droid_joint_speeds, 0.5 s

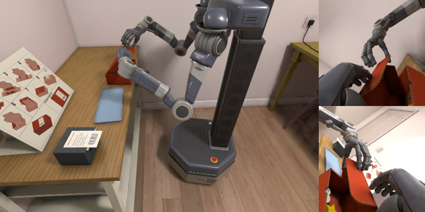R joints 42 42 -38 91 91 -76 -68, 534 -112 918, 41 51 -76, 8 81 59, 63, tips 15 8 124, 21 86 125, 4 86 125, -13 86 121, -27 89 109. L joints 45 32 -48 97 92 -63 -79, 521 59 894, 53 -56 -64, 2 76 -65, 89, tips 15 5 124, 20 -99 125, 4 -99 125, -13 -98 122, -28 -99 105. Torso joints 450. Base. Camera 177 931 1310, 13 -77 -63, -99 -15 -2

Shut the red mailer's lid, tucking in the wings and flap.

[-0.08, 0.25, -0.14, 0.30, -0.61, 0.02, 1.17, 0.35, 0.000, 0.000, 0.000, 0.000, 0.000, 0.000, 0.000, 0.000, 0.000, 0.000, 0.000, 0.000, 0.000, 0.000, 0.000, -0.01, 0.00, 0.00, -0.01, 0.00, 0.00, 0.00, 0.09, 0.000, 0.000, 0.000, 0.001, 0.003, 0.000, 0.002, 0.003, 0.000, 0.000, 0.000, 0.000, 0.000, 0.000, 0.000, 0.000, 0.000, 0.000, 0.000]
